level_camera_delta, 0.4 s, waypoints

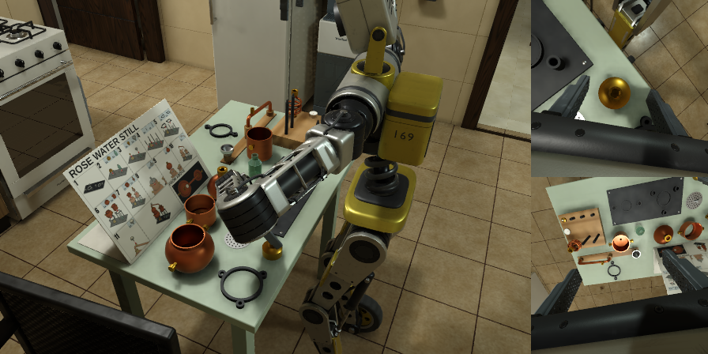R 72 409 1258, 0 100 0, -38 0 -92, 110. L 18 864 857, 49 87 11, 23 0 -97, 78. Base. Camera 945, 0 62 78, 100 0 0

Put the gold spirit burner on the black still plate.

R500500500 L499558501 B500500500
